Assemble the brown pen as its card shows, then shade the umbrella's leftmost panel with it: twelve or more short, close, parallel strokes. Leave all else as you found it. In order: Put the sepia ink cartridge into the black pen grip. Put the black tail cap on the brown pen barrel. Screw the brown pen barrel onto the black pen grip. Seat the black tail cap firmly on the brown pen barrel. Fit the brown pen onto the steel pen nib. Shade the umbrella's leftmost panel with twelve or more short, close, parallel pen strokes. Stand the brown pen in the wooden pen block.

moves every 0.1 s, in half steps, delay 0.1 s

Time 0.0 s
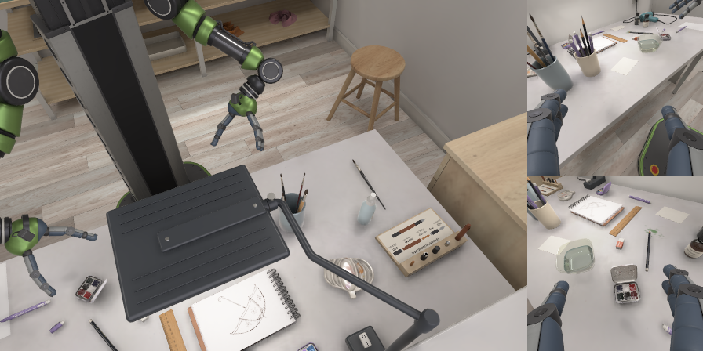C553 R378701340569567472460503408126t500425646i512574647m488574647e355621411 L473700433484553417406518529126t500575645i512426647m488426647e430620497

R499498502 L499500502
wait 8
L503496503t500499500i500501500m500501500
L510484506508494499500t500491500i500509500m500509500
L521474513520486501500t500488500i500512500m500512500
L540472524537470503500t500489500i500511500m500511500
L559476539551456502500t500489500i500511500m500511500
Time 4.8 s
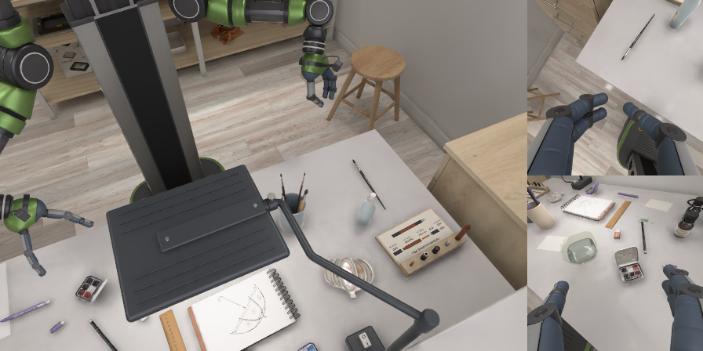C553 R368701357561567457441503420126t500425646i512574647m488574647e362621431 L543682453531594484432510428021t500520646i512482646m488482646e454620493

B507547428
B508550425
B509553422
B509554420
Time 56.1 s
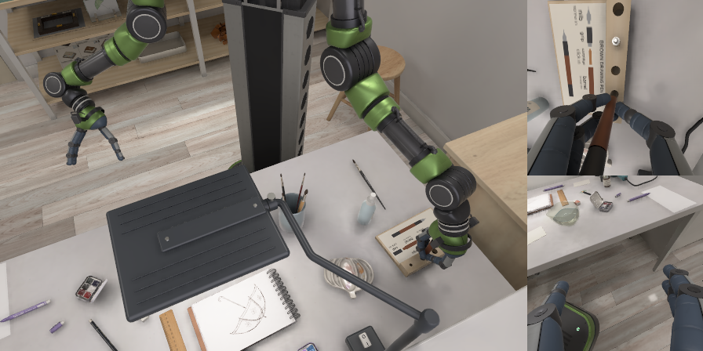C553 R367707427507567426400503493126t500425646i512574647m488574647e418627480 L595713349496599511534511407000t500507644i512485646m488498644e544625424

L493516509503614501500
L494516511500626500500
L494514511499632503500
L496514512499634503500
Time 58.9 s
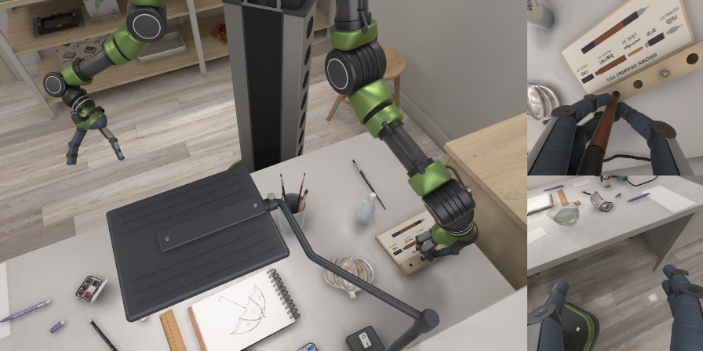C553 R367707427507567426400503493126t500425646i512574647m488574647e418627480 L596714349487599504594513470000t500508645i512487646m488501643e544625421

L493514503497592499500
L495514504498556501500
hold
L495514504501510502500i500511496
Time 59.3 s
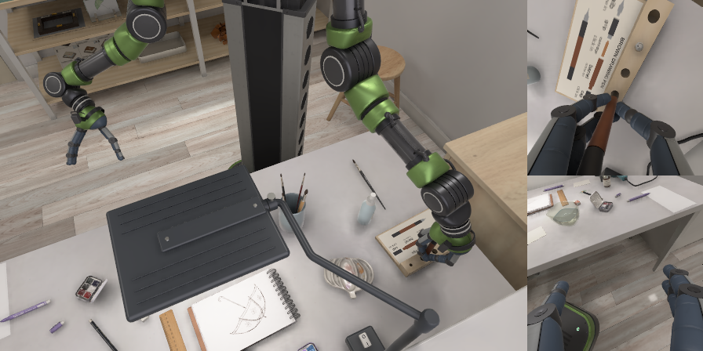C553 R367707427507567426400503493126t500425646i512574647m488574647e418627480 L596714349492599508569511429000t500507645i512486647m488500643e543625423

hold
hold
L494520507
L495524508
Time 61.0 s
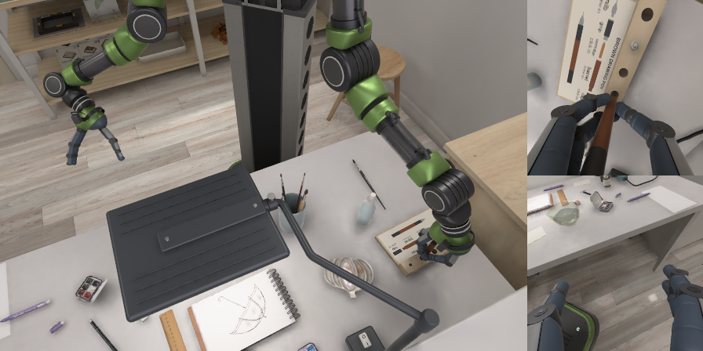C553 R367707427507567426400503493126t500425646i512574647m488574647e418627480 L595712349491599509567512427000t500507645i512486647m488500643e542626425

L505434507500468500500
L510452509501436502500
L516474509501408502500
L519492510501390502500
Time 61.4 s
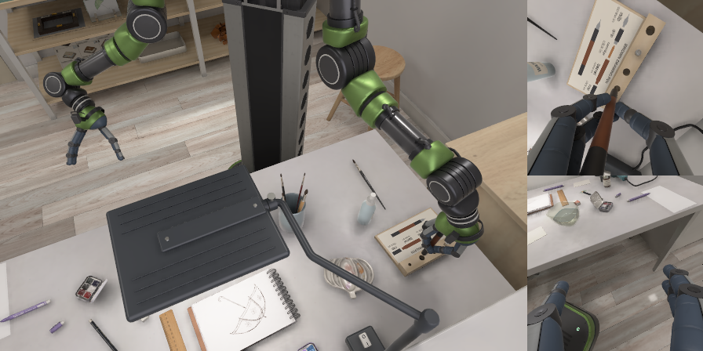C553 R367707427507567426400503493126t500425646i512574647m488574647e418627480 L596703350488599506587513452000t500507645i512486647m488500643e541626425

L521498511500384500500
L520500512500380500500
L520498512502380499500
L518498512502380499500
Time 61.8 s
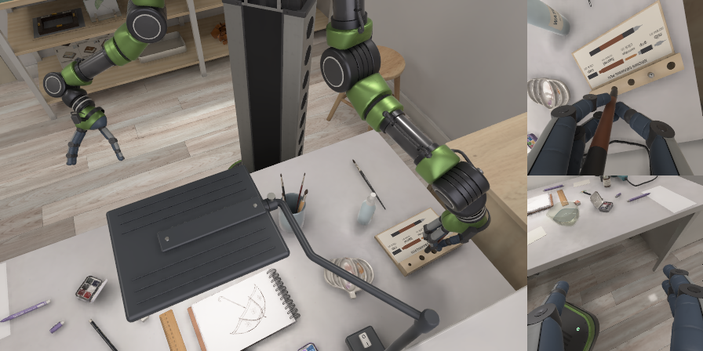C553 R367707427507567426400503493126t500425646i512574647m488574647e418627480 L600703352487599497597514520000t500507645i512486647m488500643e544624420

L517498515502380499500
L515500516500380500500
L513500517500380500500
L512498515500382500500
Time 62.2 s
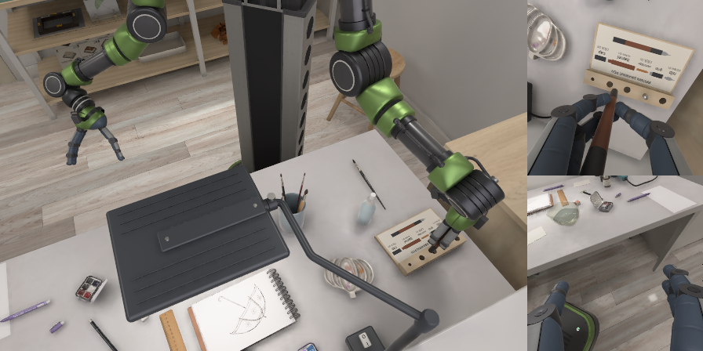C553 R367707427507567426400503493126t500425646i512574647m488574647e418627480 L602703353491599490567514573000t500507645i512486647m488500643e549622415

L512498515503382501500
L511498513501382502500
L509500512501380502500
L509500512501380502500
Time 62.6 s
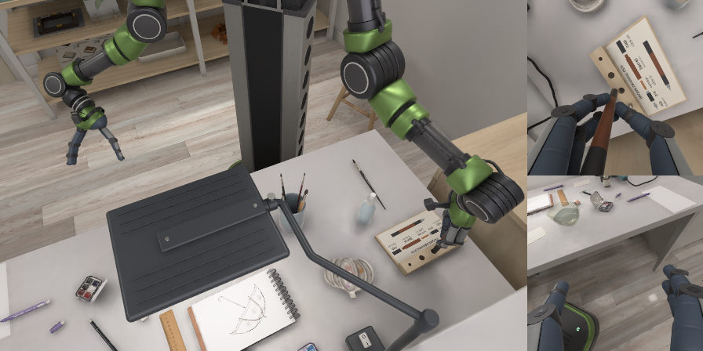C553 R367707427507567426400503493126t500425646i512574647m488574647e418627480 L604702355500599486503514599000t500507645i512486647m488500643e554620411

L509498512501380502500
L509498512501382502500
L507498512501382502500
L508498510501380502500
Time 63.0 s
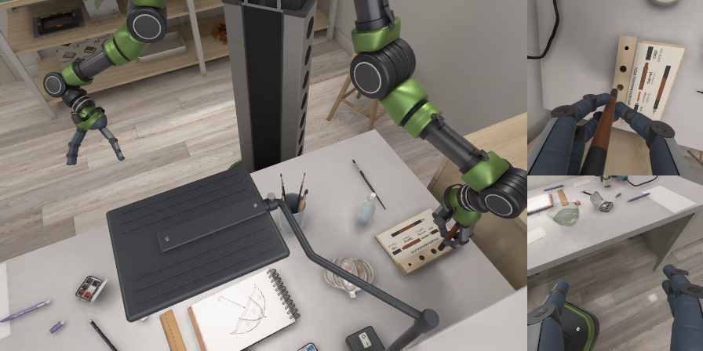C553 R367707427507567426400503493126t500425646i512574647m488574647e418627480 L606703357508599489437513576000t500507645i512486647m488500643e558619411

L507498508501380502500
L507498506501380502500
L508498505501380502500
L508498505500380500500
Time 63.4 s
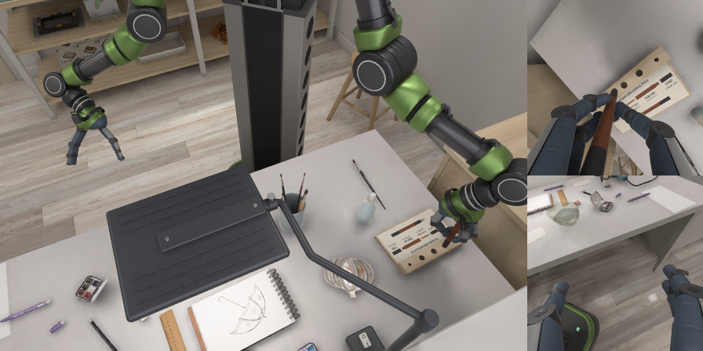C553 R367707427507567426400503493126t500425646i512574647m488574647e418627480 L607703358512599499401512507000t500507645i512486647m488500643e558620415

L510498505500380500500
L510498505498382501500
L512498504498382501500
L512498504498382501500
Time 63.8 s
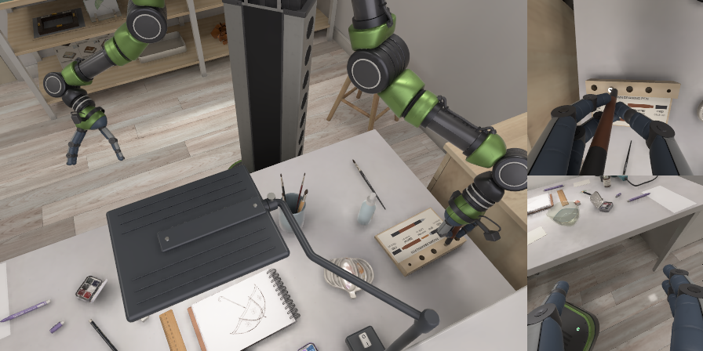C553 R367707427507567426400503493126t500425646i512574647m488574647e418627480 L609702358511599506416513448000t500507645i512486647m488500643e555622420

L514498503498384501500
L512498504498396501500
L510500503500412500500
L507502502500436500500
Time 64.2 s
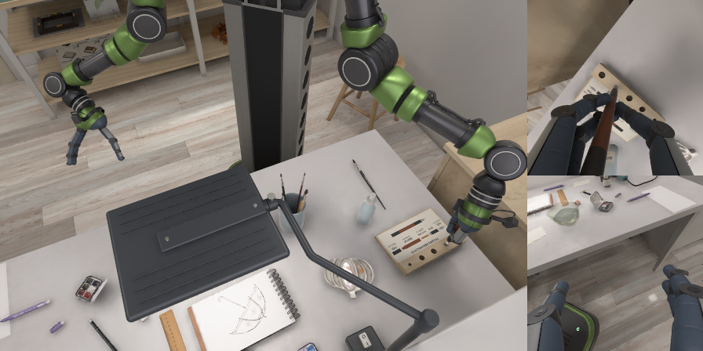C553 R367707427507567426400503493126t500425646i512574647m488574647e418627480 L611702359503599512472512405000t500507645i512486647m488500643e551624423

L504504500500458500500
L503506501500478500500
L501508504499490498500
hold
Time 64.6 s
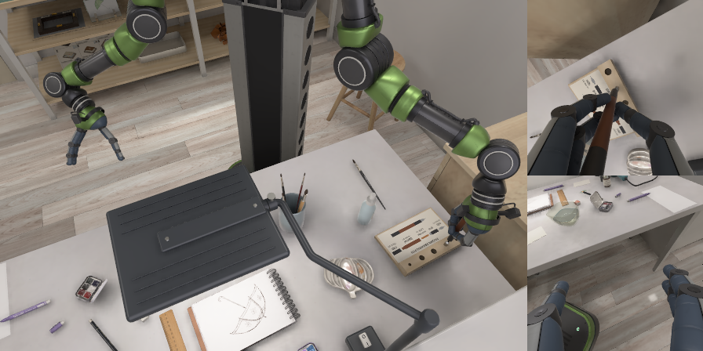C553 R367707427507567426400503493126t500425646i512574647m488574647e418627480 L612703359501599512490512401000t500507645i512486647m488500643e550624424

hold
L499500503
hold
hold
hold
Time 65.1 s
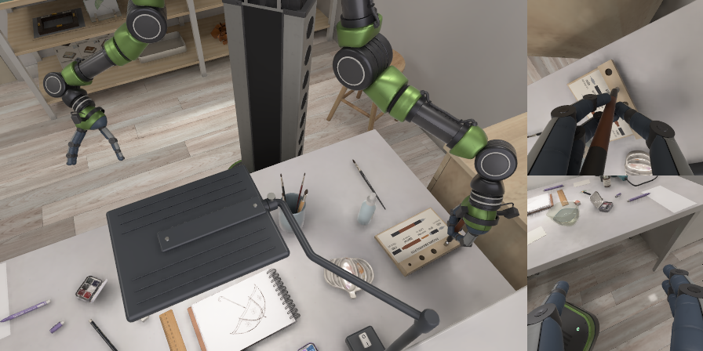C553 R367707427507567426400503493126t500425646i512574647m488574647e418627480 L612704359502599512491512401000t500507645i512486647m488500643e550624424

hold
L499498503
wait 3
L501498502498498505500
L502498499495498510500
L504498499496498512500
L504502499i500512495
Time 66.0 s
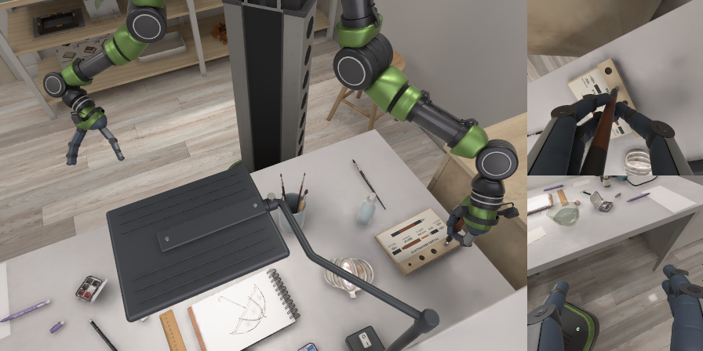C553 R367707427507567426400503493126t500425646i512574647m488574647e418627480 L612704359498599511491510401000t500507645i512486647m488500643e551624424

L504502500498494505500
L503504501499482503500
L501504502500468500500
L501504502500454500500
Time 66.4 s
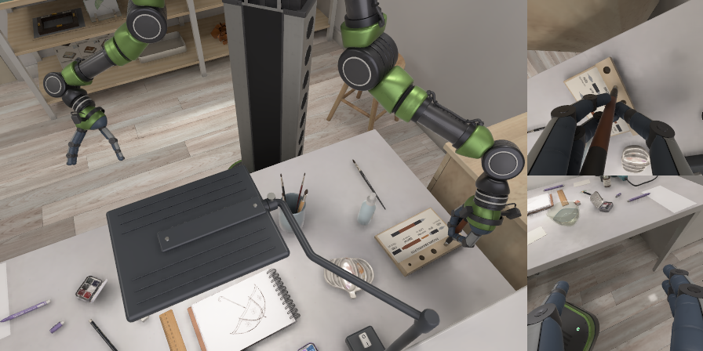C553 R367707427507567426400503493126t500425646i512574647m488574647e418627480 L612705358494599510500510400000t500507645i512486647m488500643e552624423

L503504503500448500500
L503504503500448500500
L503504501499458498500
L501502502499474498500
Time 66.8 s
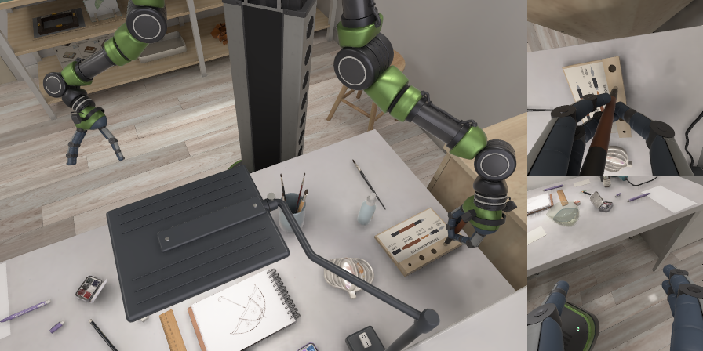C553 R367707427507567426400503493126t500425646i512574647m488574647e418627480 L613706358491599508526510404000t500507645i512486647m488500643e550624425

hold
hold
hold
hold
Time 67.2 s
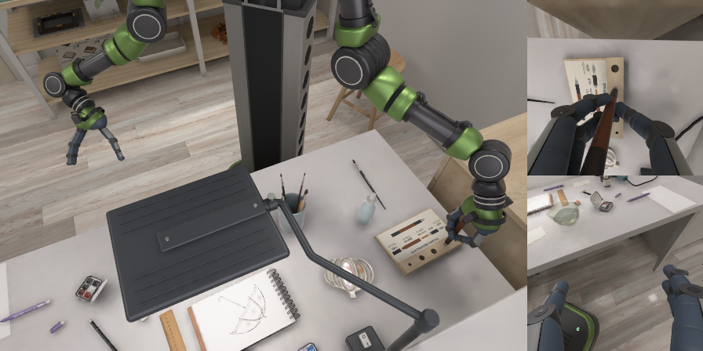C553 R367707427507567426400503493126t500425646i512574647m488574647e418627480 L613706358492599507534509406000t500507645i512486647m488500643e549625425

L501502502
L499504503500504500500
L497506503500526500500
L495508504500554500500
L493508505501588502500
L491508505501612502500
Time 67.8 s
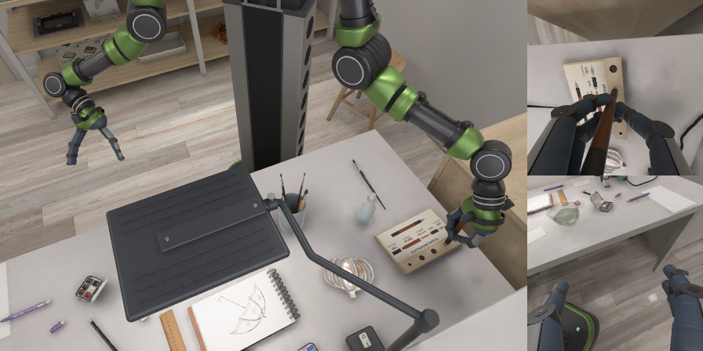C553 R367707427507567426400503493126t500425646i512574647m488574647e418627480 L613706358494599509516509402000t500507645i512486647m488500643e551624424

L491508505500628500500
L492508507498634501500
L492508507499634503500
L493508509499634503500
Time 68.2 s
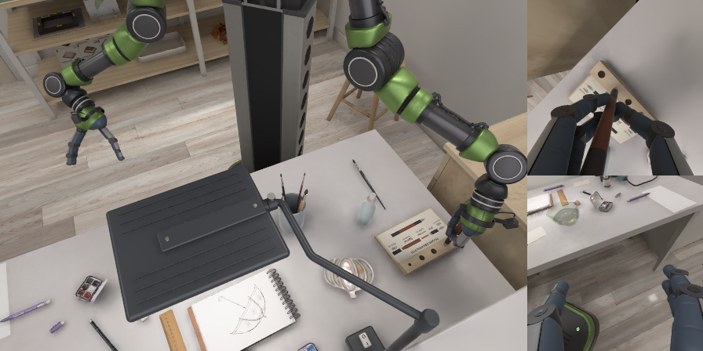C553 R367707427507567426400503493126t500425646i512574647m488574647e418627480 L611706359503599510437510423000t500507645i512486646m488500643e558621419

L495508510501634502500
L495508510501634502500
L497508510501634502500
L500508511501634502500
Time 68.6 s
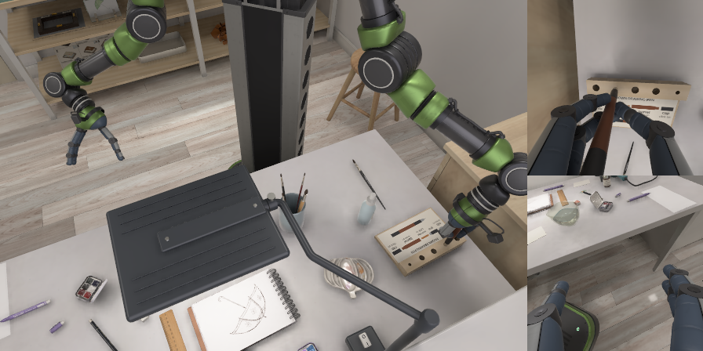C553 R367707427507567426400503493126t500425646i512574647m488574647e418627480 L611706360509599506402510480000t500506645i512486646m488500643e563617412

L502508510501634502500
L504508509501634502500
L503508507501636502500
L505508507501636502500
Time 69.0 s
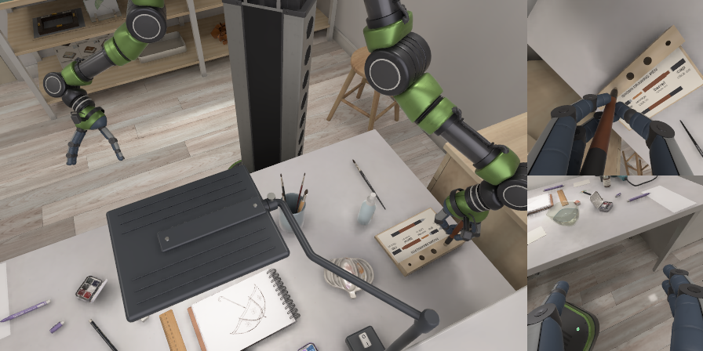C553 R367707427507567426400503493126t500425646i512574647m488574647e418627480 L612706361511599498417510555000t500507645i512486646m488500643e563616408

L506508504501634502500
L506508504500634500500
L505508502500634500500
L504508500500636500500
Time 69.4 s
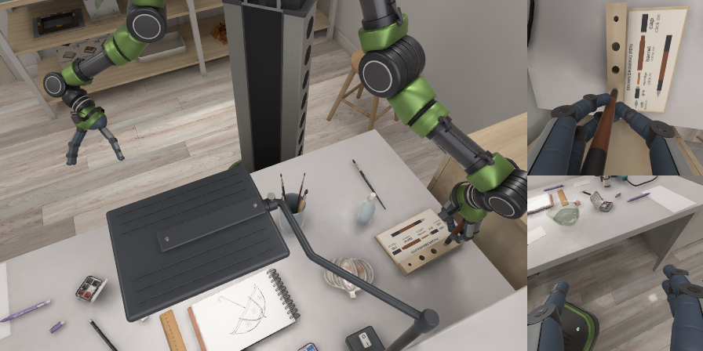C553 R367707427507567426400503493126t500425646i512574647m488574647e418627480 L613706362506599490481511598000t500507645i512486646m488500643e559618410

L504508499502636499500
L504508499500636500500
L503508497500634500500
L501508497500634500500
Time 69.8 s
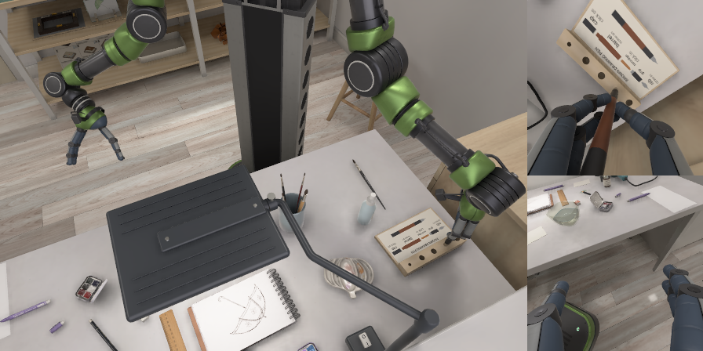C553 R367707427507567426400503493126t500425646i512574647m488574647e418627480 L614706361497599489557511581000t500507645i512486646m488501643e552622416

L499508496499634498500
L499508496497636499500
L496508495498634501500
L496508495498632501500
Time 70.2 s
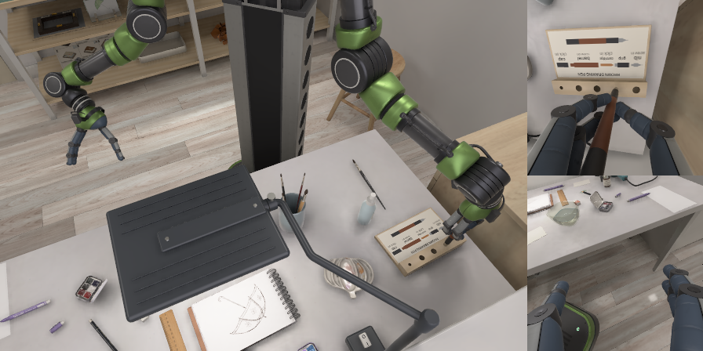C553 R367707427507567426400503493126t500425646i512574647m488574647e418627480 L614706359489599494599511506000t500507645i512487646m488501643e548624423

L495508498499620498500
L496508500497604499500
L498508501497568499500
hold
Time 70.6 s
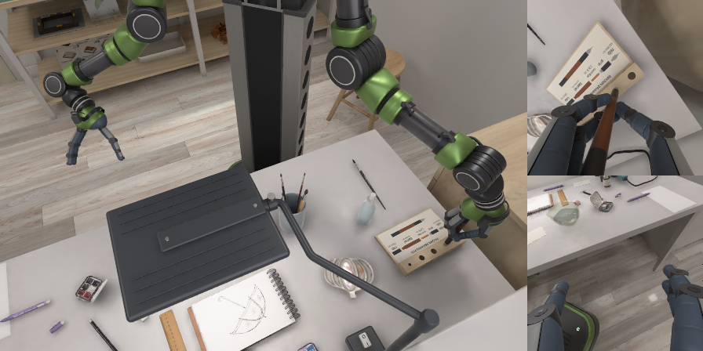C553 R367707427507567426400503493126t500425646i512574647m488574647e418627480 L614706359489599501586510451000t500507645i512487646m488501643e547625425

hold
hold
hold
L497500503
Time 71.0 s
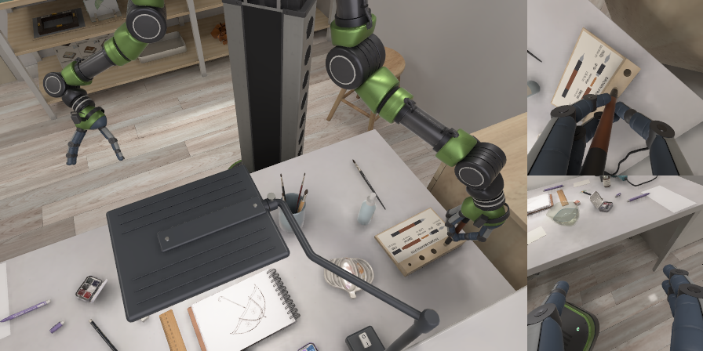C553 R367707427507567426400503493126t500425646i512574647m488574647e418627480 L614706359489599501582510443000t500507645i512486646m488501643e547625426

L499492503501496502500
L500488504501474502500
L502486506501448502500
L503490507500416500500
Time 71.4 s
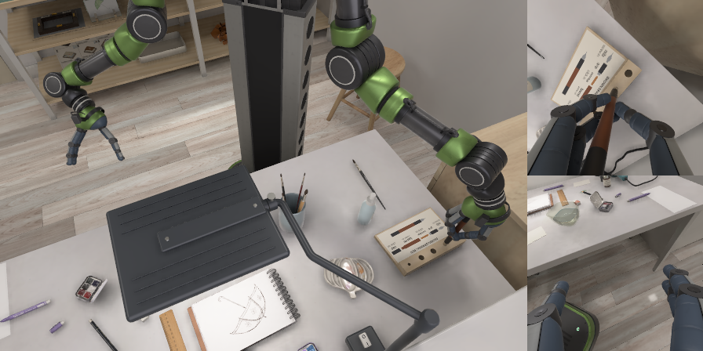C553 R367707427507567426400503493126t500425646i512574647m488574647e418627480 L614705359488599500588511454000t500506645i512486646m488500643e546625426

L503494507502392499500
L503498507502378499500
L503498507502370499500
L501498508502368499500
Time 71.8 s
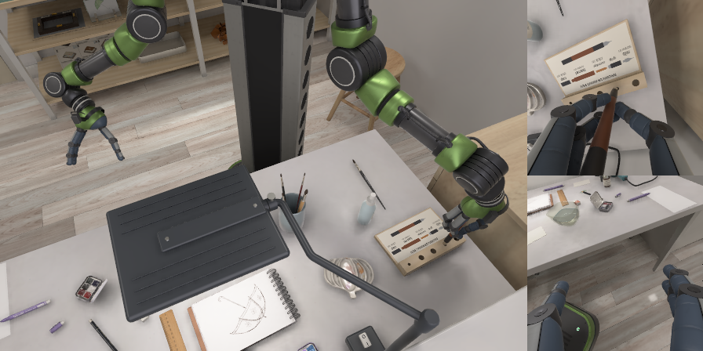C553 R367707427507567426400503493126t500425646i512574647m488574647e418627480 L614705360490599493597511520000t500507645i512486646m488500643e547624423

L499498509502368499500
L497498508502368499500
L496498506502368499500
L494498507503366501500
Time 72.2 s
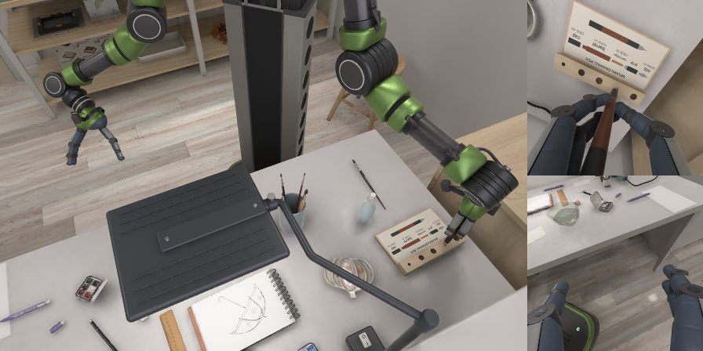C553 R367707427507567426400503493126t500425646i512574647m488574647e418627480 L614705361498599488554511583000t500507645i512486646m488500643e552622416

L494498507503366501500
L493498505503368501500
L493498503503368501500
L492498501501368502500
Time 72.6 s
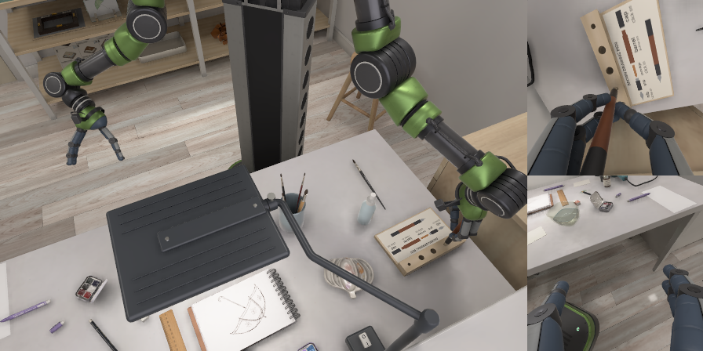C553 R367707427507567426400503493126t500425646i512574647m488574647e418627480 L612705361507599492468510594000t500506645i512486646m488500643e559618410

L494498500501368502500
L494498500501368502500
L495498498501368502500
L495498498501368502500
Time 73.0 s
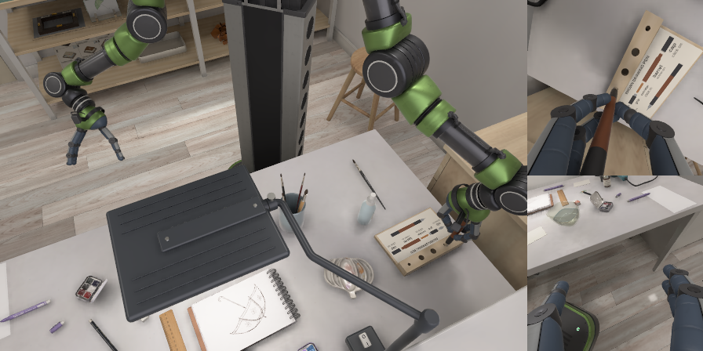C553 R367707427507567426400503493126t500425646i512574647m488574647e418627480 L612705361510599500411510544000t500506645i512486646m488500643e563616409

L496498495501368502500
L498498494501368502500
L498498494501366502500
L500498496501366502500
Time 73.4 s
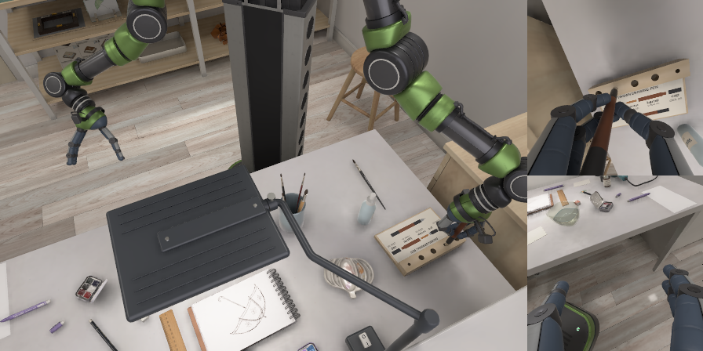C553 R367707427507567426400503493126t500425646i512574647m488574647e418627480 L611705360508599507403509477000t500506645i512486646m488500643e563618413

L500498496500368500500
L503498497500368500500
L503498497500368500500
L506498498500368500500
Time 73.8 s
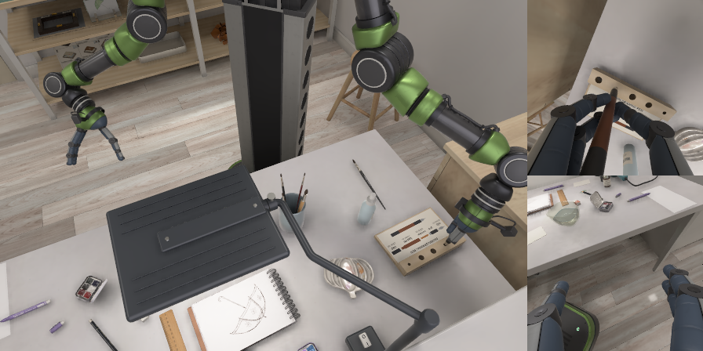C553 R367707427507567426400503493126t500425646i512574647m488574647e418627480 L612705359500599511449510415000t500506645i512486646m488500643e557622420

L506500500500370500500
L506502500498380501500
L504506500497396499500
L503510501499430498500
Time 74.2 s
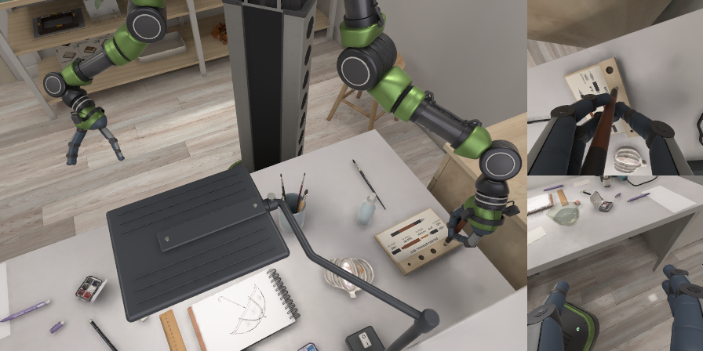C553 R367707427507567426400503493126t500425646i512574647m488574647e418627480 L613705358492599509519510402000t500506645i512486646m488500643e551624424

L501514502499466498500
L497514503500512500500
L495512504500548500500
L491512505500584500500
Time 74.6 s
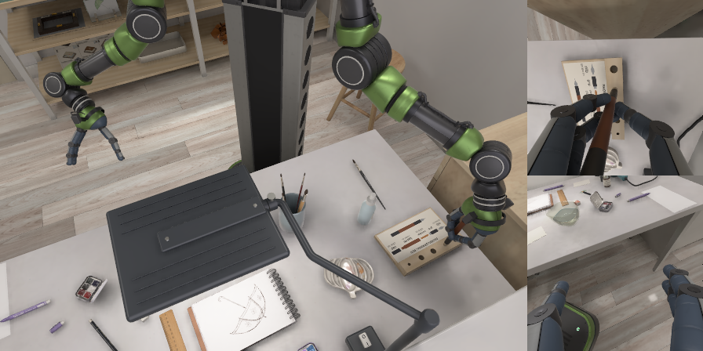C553 R367707427507567426400503493126t500425646i512574647m488574647e418627480 L613706358492599508523510403000t500506644i512486646m488500643e551624424

L491512505500610500500
L491512505498628501500
L490512508499634503500
L493512509499636503500
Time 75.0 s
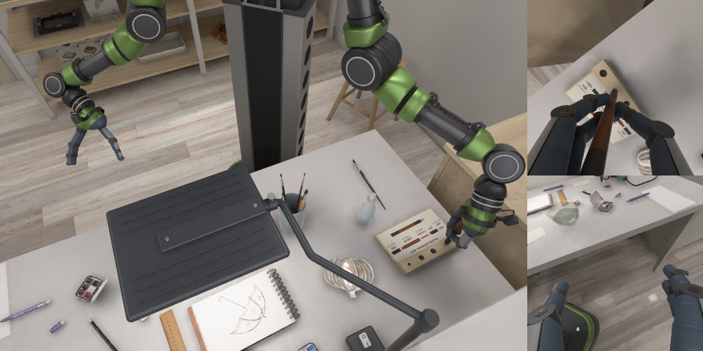C553 R367707427507567426400503493126t500425646i512574647m488574647e418627480 L612707359500599511456510411000t500506645i512486646m488500643e556622420

L494512511499636503500
L495512510499636503500
L495512510501636502500
L497512510501636502500
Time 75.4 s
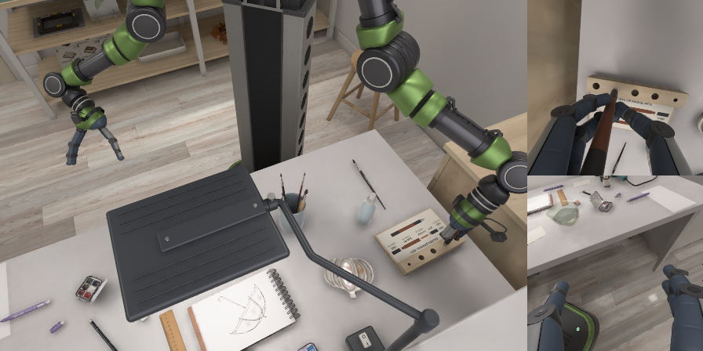C553 R366707427507567426400503493126t500425646i512574647m488574647e418627480 L611707360508599507406510469000t500506645i512486646m488501643e563618414

L500512511501636502500t500489495i500510497
L502512510501634502500
L504512509501634502500
L505512507501634502500
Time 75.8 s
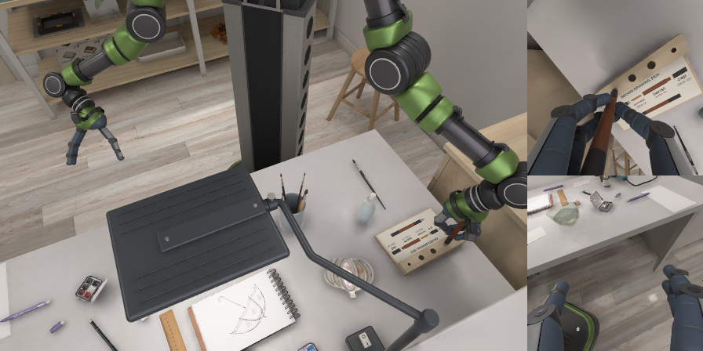C553 R367707427507567426400503493126t500425646i512574647m488574647e418627480 L611707361511599499411511545000t500507645i512486647m488501643e564616409

L505512507501636502500
L504512505501636502500
L506512504501636502500
L505512502503634501500
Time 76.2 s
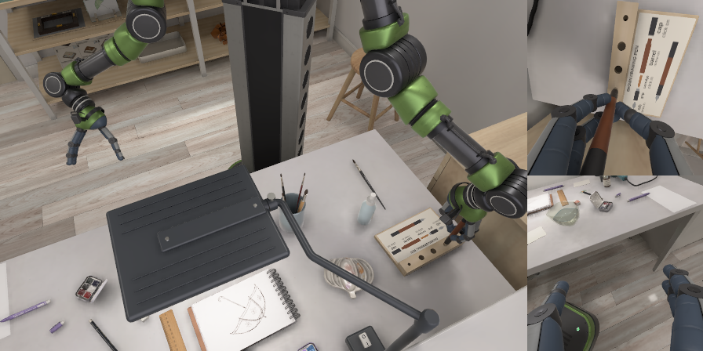C553 R367707427507567426400503493126t500425646i512574647m488574647e418627480 L613707362506599490480511597000t500507645i512486647m488501643e560617409

L504512500502634499500
L504512499500636500500
L504512499500636500500
L501512497500636500500
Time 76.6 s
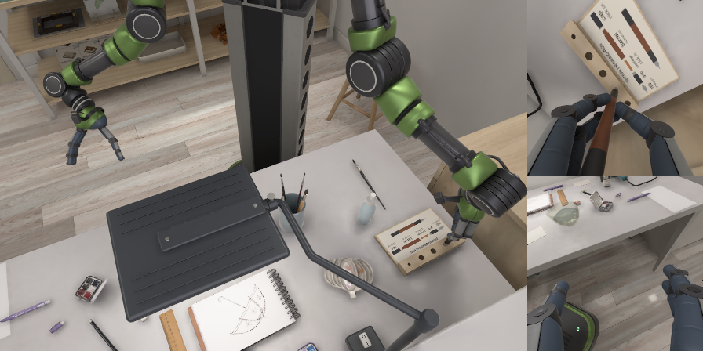C553 R367707427507567426400503493126t500425646i512574647m488574647e418627480 L614707361499599488547511588000t500507645i512486647m488501643e554621414

L501512497500634500500
L499512496500634500500
L499512496500634500500
L496512495500632500500
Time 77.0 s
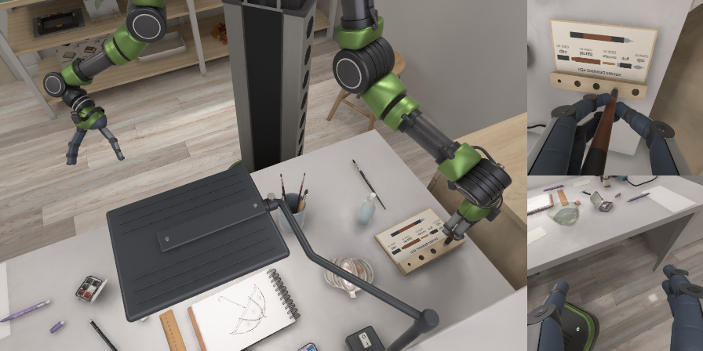C553 R367707427507567426400503493126t500425646i512574647m488574647e418627480 L615707360490599493598511518000t500507645i512486647m488501643e549624421

L494512496500630500500
L495512498498620501500
L496512500497606499500
L496512501497574499500
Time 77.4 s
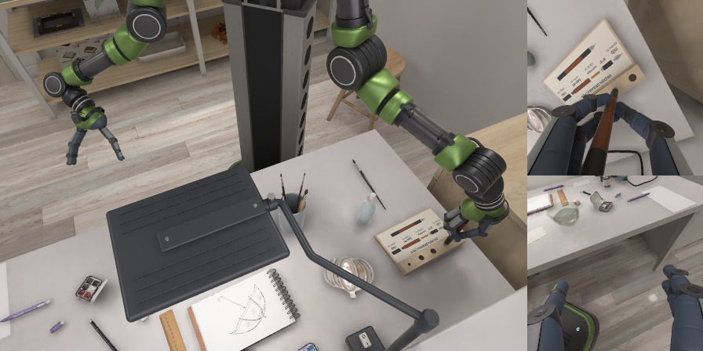C553 R367707427507567426400503493126t500425646i512574647m488574647e418627480 L614707359488599500590510458000t500507645i512486647m488500643e547625425

hold
L497512503501516502500
L497512503501506502500
hold
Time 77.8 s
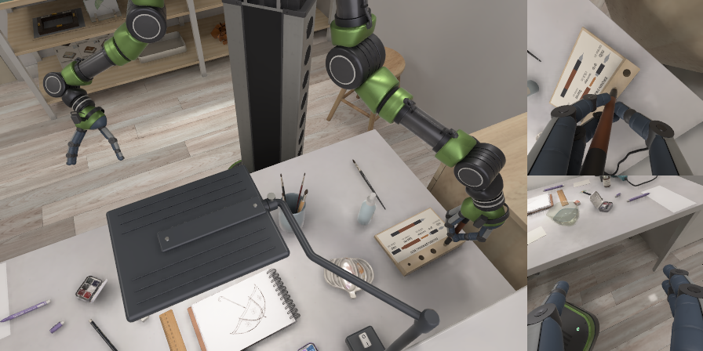C553 R367707427507567426400503493126t500425646i512574647m488574647e418627480 L614707358489599501582509443000t500506644i512485647m488500643e547625425

hold
L498502505i500512495
L498492505501496502500
L500488504501474502500
L502486506501446502500
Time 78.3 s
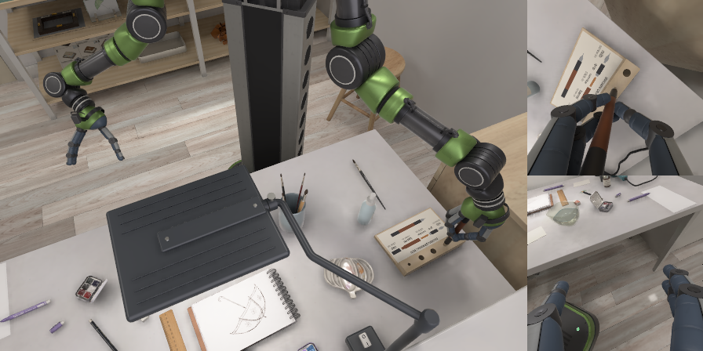C553 R367707427507567426400503493126t500425646i512574647m488574647e418627480 L614706359489599501583510444000t500506645i512485647m488500643e546625426

L501490508501416502500
L502494510501392502500
L501496508502378499500
L501498508502370499500
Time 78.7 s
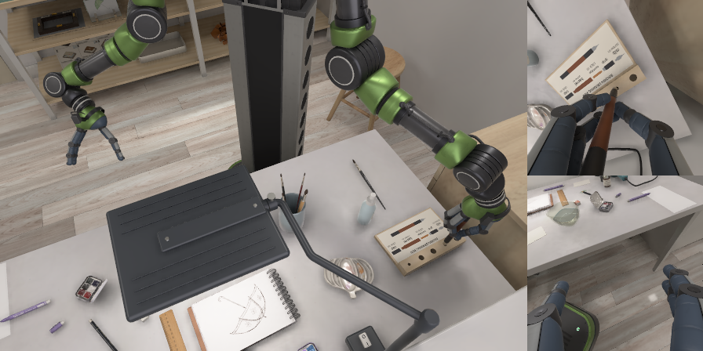C553 R367707427507567426400503493126t500425646i512574647m488574647e418627480 L614705360488599496599511491000t500506645i512485647m488500643e547625424

L501500508502368499500
L499500509502366499500
L497500508503366501500
L494498507503366501500
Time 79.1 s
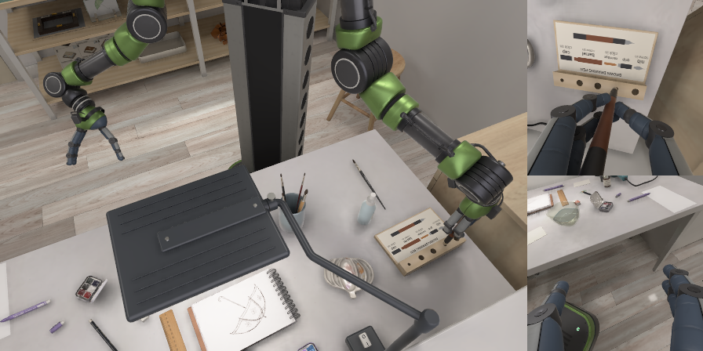C553 R367707427507567426400503493126t500425646i512574647m488574647e418627480 L614705361496599489569511571000t500506645i512485647m488500643e551623418

L493498505501368502500
L493498505501368502500
L493498505501368502500
L493498503503368501500
